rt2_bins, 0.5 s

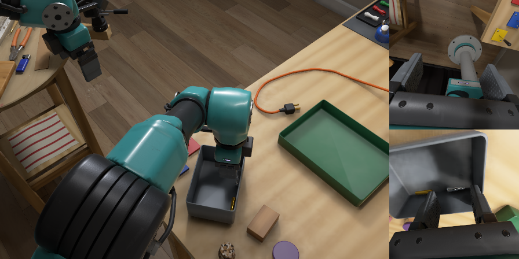R 704 -61 75, 0 0 -100, 82 58 0, 51. L 572 278 263, 0 0 -100, 0 -100 0, 94. Camera 362 -369 810, 38 47 -79, 73 -68 -6

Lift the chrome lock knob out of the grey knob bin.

0 129 126 105 128 128 128 117 128 128 128 128 128 128 0
